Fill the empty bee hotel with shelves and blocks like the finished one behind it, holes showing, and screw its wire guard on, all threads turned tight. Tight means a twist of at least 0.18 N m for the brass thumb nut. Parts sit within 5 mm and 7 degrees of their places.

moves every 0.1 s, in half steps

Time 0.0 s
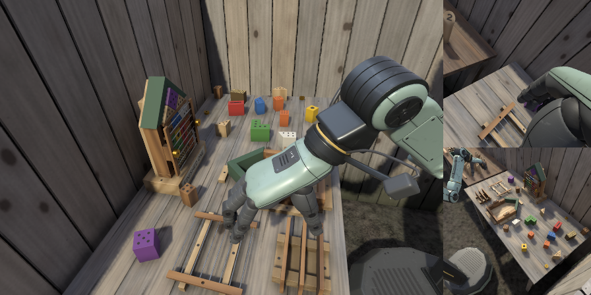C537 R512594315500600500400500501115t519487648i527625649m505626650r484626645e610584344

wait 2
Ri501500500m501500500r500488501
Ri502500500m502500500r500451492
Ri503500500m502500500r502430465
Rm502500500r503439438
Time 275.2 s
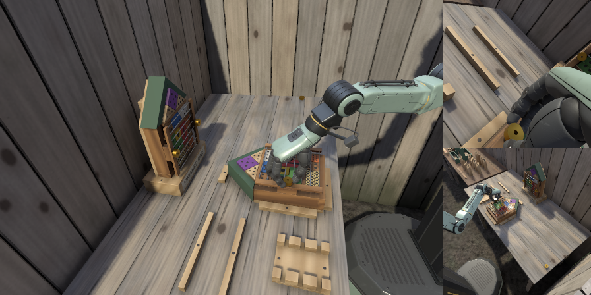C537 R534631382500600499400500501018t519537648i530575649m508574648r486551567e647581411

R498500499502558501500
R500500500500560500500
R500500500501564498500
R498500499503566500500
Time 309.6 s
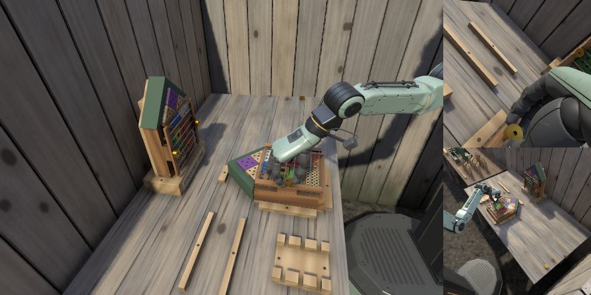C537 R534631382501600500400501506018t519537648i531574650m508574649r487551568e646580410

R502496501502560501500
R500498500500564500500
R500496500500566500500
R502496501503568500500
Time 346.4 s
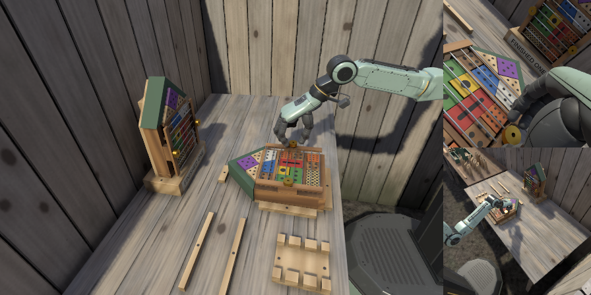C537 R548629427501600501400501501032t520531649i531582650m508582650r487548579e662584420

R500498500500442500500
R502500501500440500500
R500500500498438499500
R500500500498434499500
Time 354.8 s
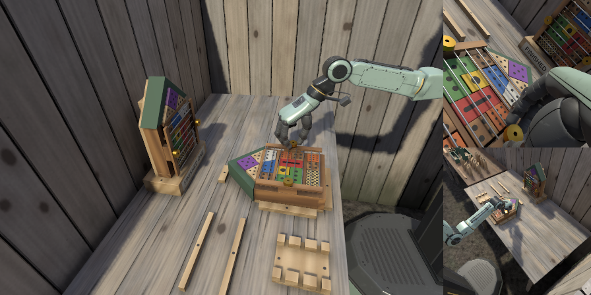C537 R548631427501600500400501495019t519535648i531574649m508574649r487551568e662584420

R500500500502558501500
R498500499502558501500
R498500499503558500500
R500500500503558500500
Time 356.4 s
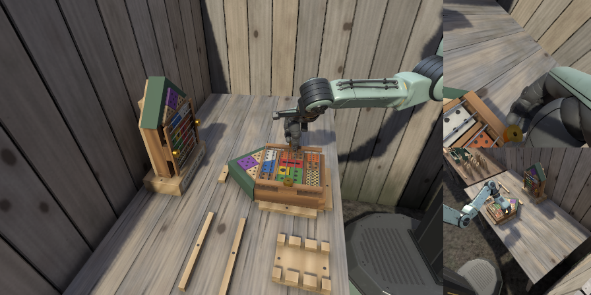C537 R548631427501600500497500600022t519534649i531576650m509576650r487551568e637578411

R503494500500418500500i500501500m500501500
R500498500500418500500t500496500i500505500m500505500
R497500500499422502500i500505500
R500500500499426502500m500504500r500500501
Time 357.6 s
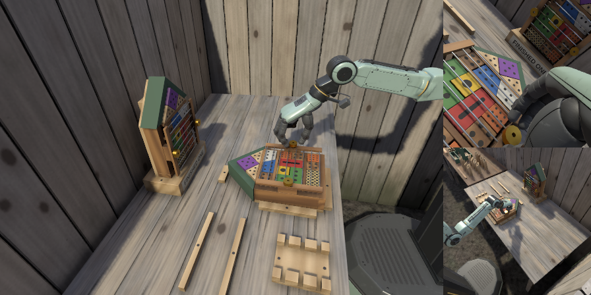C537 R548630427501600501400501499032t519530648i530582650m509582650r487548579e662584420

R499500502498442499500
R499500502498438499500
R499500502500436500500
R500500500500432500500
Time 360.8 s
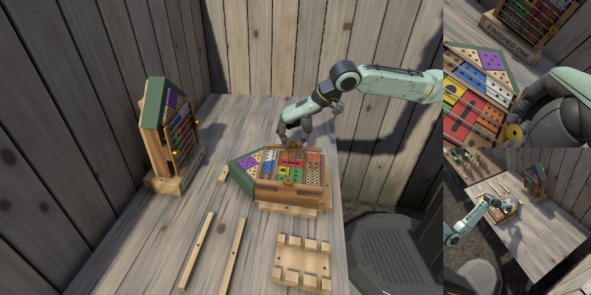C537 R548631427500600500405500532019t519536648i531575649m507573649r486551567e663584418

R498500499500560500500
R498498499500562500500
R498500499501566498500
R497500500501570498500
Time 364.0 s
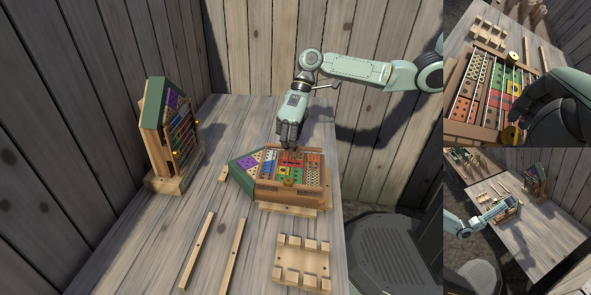C537 R548630427499600501446500416033t519530648i531582650m508582649r487548580e642579429

R499510502500414497500t500506500i500495500m500494500
R500510500500428497500t500509500i500491500m500491500
R501504498500462497500t500501500i500501500m499500500
R503500500500488497500t500504499i499500500m500500499r500501498
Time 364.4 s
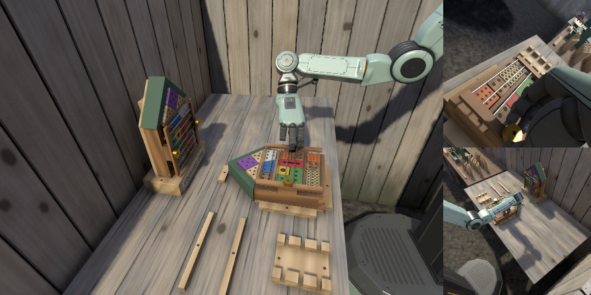C537 R548631427500600500491500400021t519535649i531576650m508575650r487548580e627572433

Rt501509497i499499499m500499498r500500496
Rt501511497i499496499m500496498
Rr500500496
R500500497500516500500t502510497i500496499m500496499r500500497
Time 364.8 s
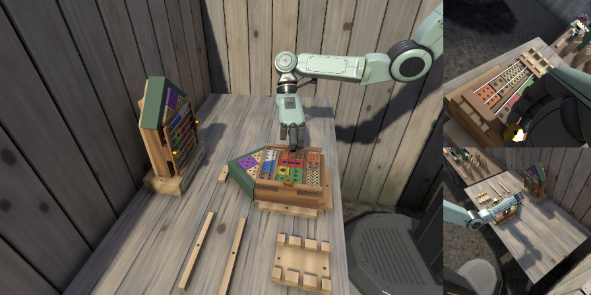C537 R548631427501600500494500400020t519537648i530577649m508576648r487548576e626572433

R500500497502550501500t502510498r500500497
R501498496502578501500m500497500r500500497
R501498496500588500500r500501497
R500500497500586500500r500501497
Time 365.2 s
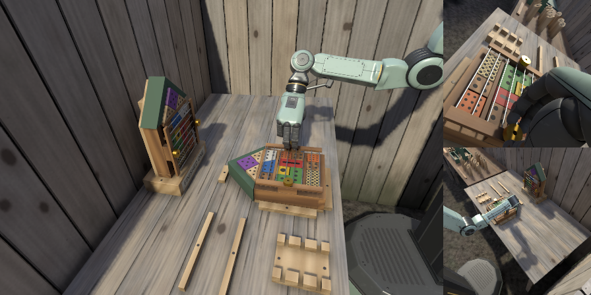C537 R548631427501600500447501415020t519536648i530576649m508575649r487549572e641578429

R500500497500580503500t502511497r500501497
R500500497500576503500t502512497i499495499m500496499
R500498497502570501500r499501498
R500498497502564501500r499502499
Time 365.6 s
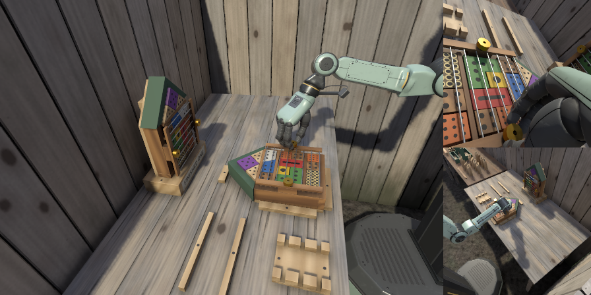C537 R548631427501600500409501458019t519537648i530576649m508575649r487550569e655583423

R500500497500562503500
R498500499500560503500r500501499
R498498499502558501500
R497498498502558501500
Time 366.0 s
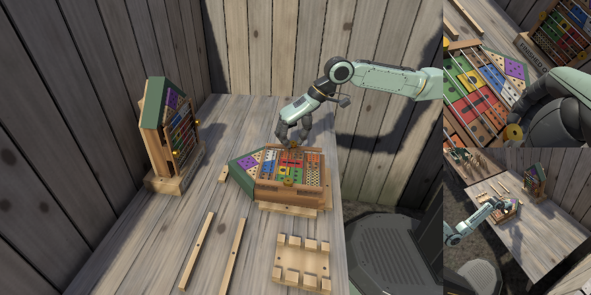C537 R548631427501600500400501501019t519537648i530576649m508575649r486552567e662584420

R497500498502558501500
R498498499502556501500
R498498499502558501500
R498500499502562501500
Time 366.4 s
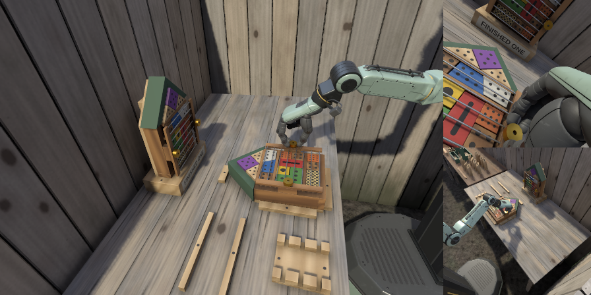C537 R548631427501600500408501538019t519537648i530576649m508575649r486552567e663584418

R497500500500564500500
R497498500500566500500
R497498500503568500500
R497500500503574500500
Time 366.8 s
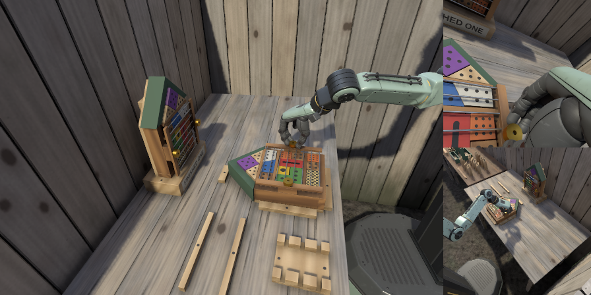C537 R548631427500600500436500577019t519537648i530576649m508574649r486552567e654583415

R497500500500580500500
R497498500500584500500
R497498500501584498500t502509498i500497499
R497498500501564498500t501503499i500499499m500499499
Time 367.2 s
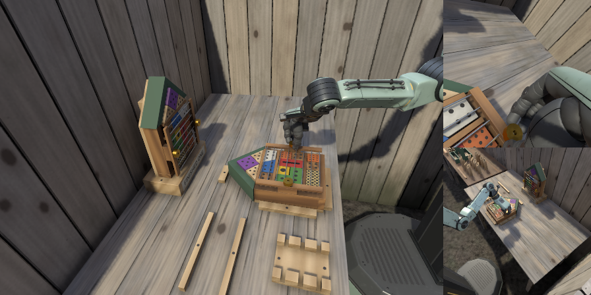C537 R548631427500600500491500600019t519537648i530576649m508574649r486552567e637577411

R499498502501534498500t500499500i500501500m500501500
R499494502500486500500
R499490502500442500500t500499500i500501500m500501500
R502490501500420500500i500501500m500501500
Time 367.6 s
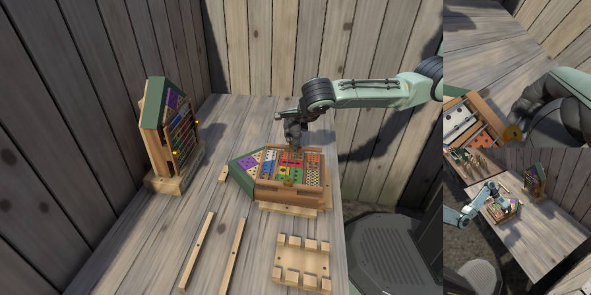C537 R548630427501600501492500600023t518535648i530577649m508576649r486552567e639578412

R502496501500416500500t500498500i500503500m500502500
R500500500500420500500t500496500i500504500m500504500
R500500500499424502500i500503500m500504500r500499502
R500500500499430502500t501497500m500503500r500498505
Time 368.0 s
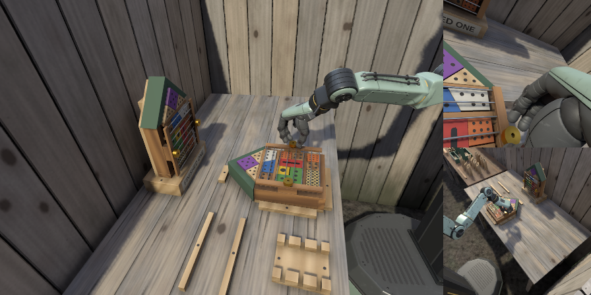C537 R548630427501600501436500577029t518532648i530580649m508580649r486551567e655583416

R502500501499434502500i500501500m500502500r500499506
R500500500499438502500r500499507
R500500500499440502500r500499507
R500502500500442500500
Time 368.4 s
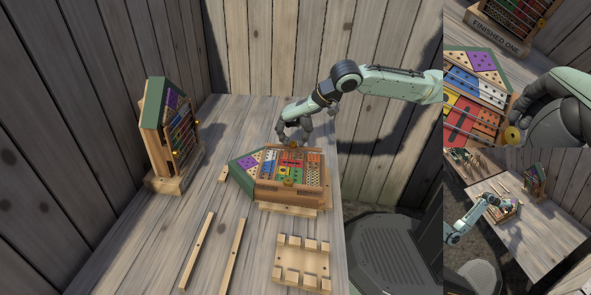C537 R548630427501600501408500539032t519530648i530581649m508582649r486549576e662584418

R500502500500444500500i500501501r500499504
R500500500497446500500
R502500501497444500500
R500500500500444500500
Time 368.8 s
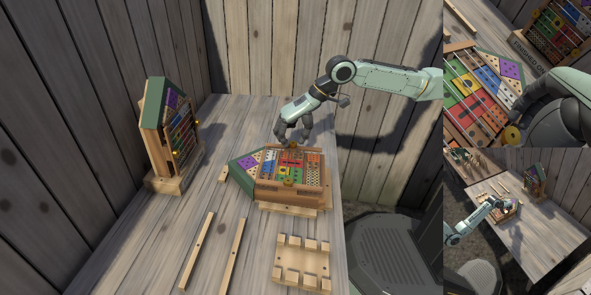C537 R548630427500600501400500497033t519530648i530582650m508582649r486548580e662584420

R500500500500442500500
R500500500498440499500
R499500502498436499500
R500500503498432499500
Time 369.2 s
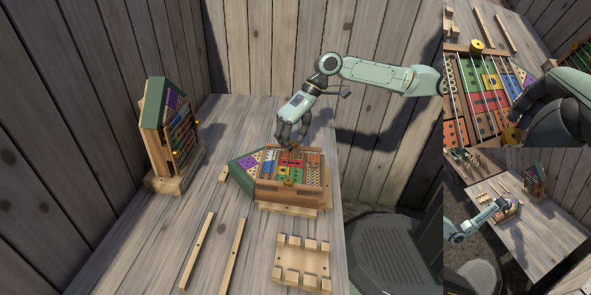C537 R548630427500600501412500452033t519530648i530582650m508582649r486548580e655583423

R500500503498428499500
R500500500501424498500
R500502500501420498500t500502501i500496500m500498501
R500508500500416497500t500505501i500494500m500495501
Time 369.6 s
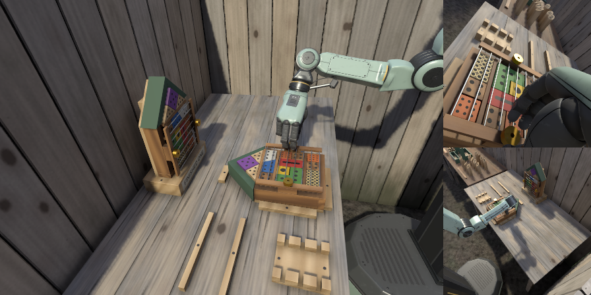C537 R548630427499600501452500412032t519530649i530582650m508582649r486548580e640578429

R500510500500422497500t500509500i500494499m500491500
R500506500500454497500t500506500i500494500m500494500
Rt500502500i500497500m500498500
Rt500505498i500498499m500500499r500500499
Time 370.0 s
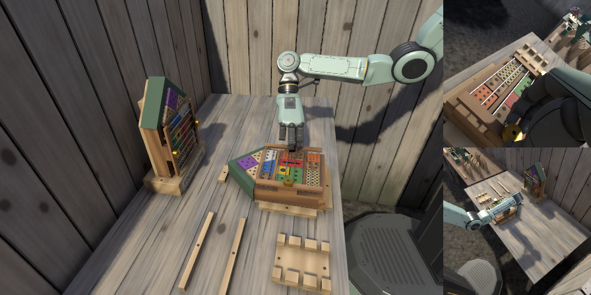C537 R548631427500600500487500401021t519535650i531576651m508575650r486548580e629573432

Rt501511497i499496498m499497498r500500497
Rt502515496i499495498m499495498r500500496
hold
R500498497500524500500i500495499r500500497
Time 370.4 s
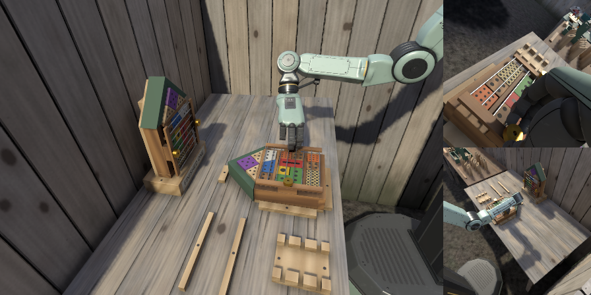C537 R548631427500600500487500401019t519536649i530575649m508574649r486548576e629573432

R500500497500562500500r500500497
R501500498500584500500r500500497
R501500498502586501500r500501497
R500500497502582501500r500501497
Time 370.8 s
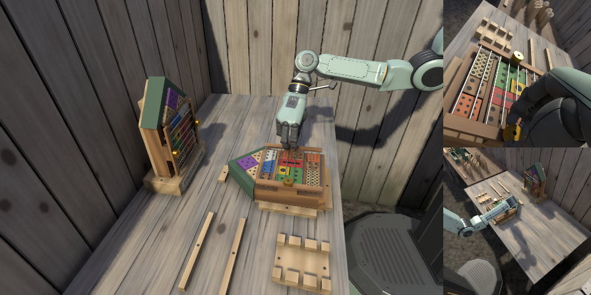C537 R548631427501600500438501422019t519536649i531575650m508574649r486549572e644579428

R500500497500576503500
R500500497500572503500r500501497
R500498497502568501500
R500498497502564501500
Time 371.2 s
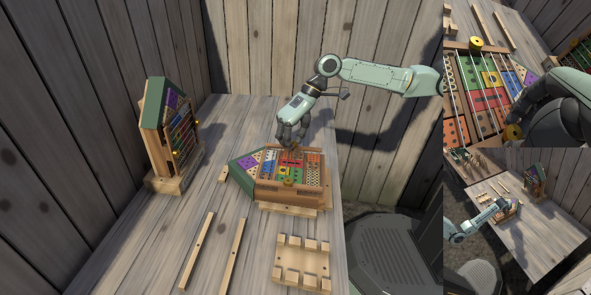C537 R548631427501600500406501466019t518536649i531574650m508574649r486550569e657583422

R500500497502560501500t503513496i499495498r500502498
R500500497500558503500
R498498499500556503500
R498498499502556501500
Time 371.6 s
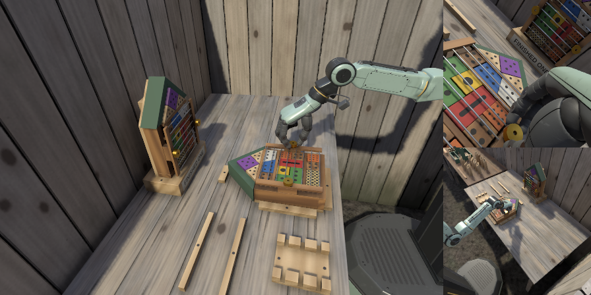C537 R548631427501600500400501509019t518537648i531575649m508574650r486552567e663584419

R497498498500558500500
R497498498500560500500
R498498499502560501500
R498498499503562500500
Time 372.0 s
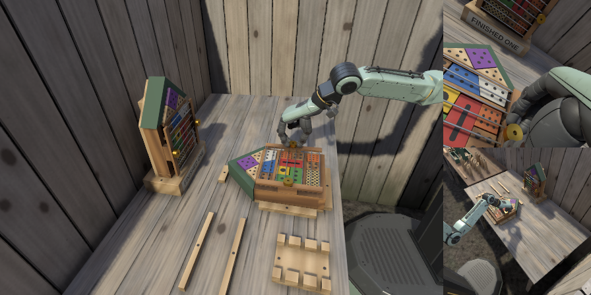C537 R548631427500600500414501551019t519536648i531575649m508574649r486552567e662584418

R498498499501564498500
R498498499500568500500
R497498500502574501500t504512497i498493498
R497498500503578500500
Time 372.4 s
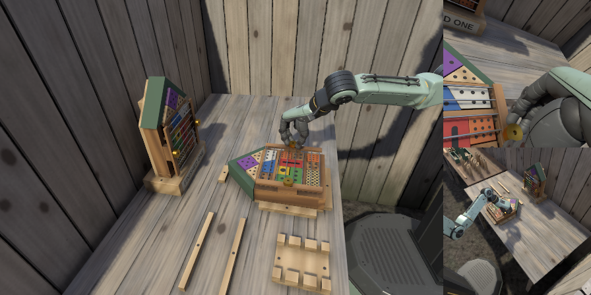C537 R548632427500600500450500587019t519537648i531575649m508574649r486552567e652582415

R497498500501584498500
R497498500501588498500t502511497i499494498
R497498500501570498500t501505499i500497499m500498499
R497498500501542498500t499500500i501500500m500501500
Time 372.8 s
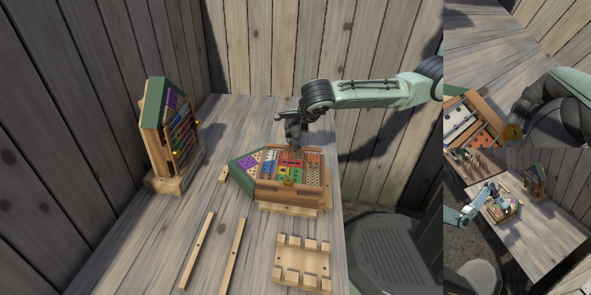C537 R548632427500600500502500600019t519536648i530575649m508574649r486552567e635576411

R499494502500494500500t500499500i500501500
R500490500500446500500m500501500
R502490501500422500500t501499500i499501500m500501500
R502494501500418500500t501498500i500502500m500502500
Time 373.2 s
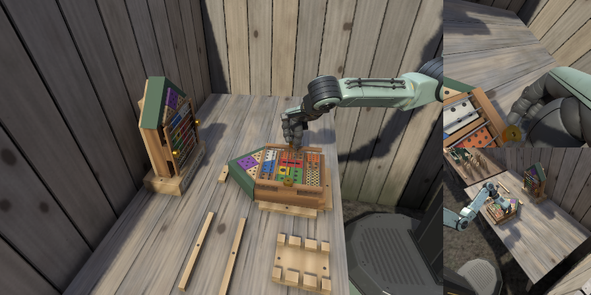C537 R548630427501600500478500598022t519535649i530577649m508576650r486552567e643579412

R500498500499420502500t500495500i500505500m500506500r500499502
R500500500499424502500t500496500r500498506
R500500500499430502500
R500500500499434502500r500499506
